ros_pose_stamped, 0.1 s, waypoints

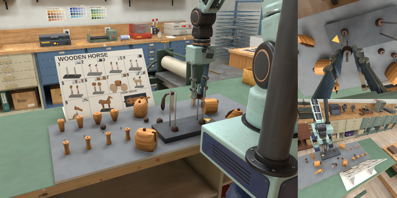R 404 -42 151, 0 0 -100, 0 100 0, 27. Base. Camera -340 495 479, 85 -37 -37, -41 -91 -2
pose: {position: {x: 0.4044, y: -0.0417, z: 0.1508}, orientation: {x: 0.002, y: -1.000, z: 0.000, w: 0.001}}
gripper: {position: 0.0272}
base: {forward: 0.0000, left: 0.0000, turn_left: 0.000}

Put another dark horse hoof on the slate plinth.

pose: {position: {x: 0.4039, y: -0.0414, z: 0.1182}, orientation: {x: 0.007, y: -1.000, z: 0.000, w: 0.000}}
gripper: {position: 0.0198}
base: {forward: -0.0003, left: 0.0001, turn_left: 0.000}
